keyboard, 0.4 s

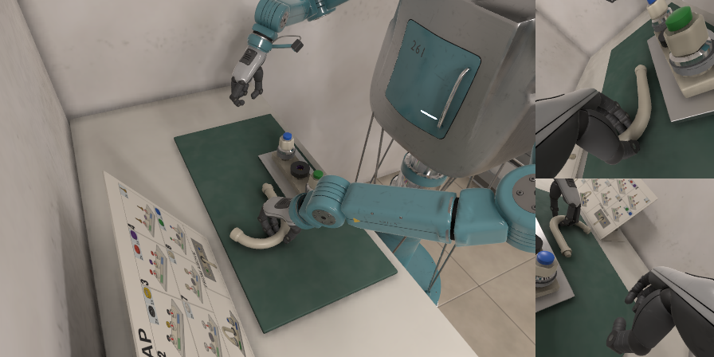R -37 542 836, 0 100 0, -67 0 -74, 16, tips 17 25 106, 17 68 108, 7 43 74. L 48 653 494, 0 100 0, 78 0 -63, 18, tips 15 -30 124, 23 -63 125, 6 -63 125. Base. Camera 1480, 2 70 71, 100 -3 0

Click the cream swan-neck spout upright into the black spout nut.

R> x1 L> d23 r18 s3 q8 x16
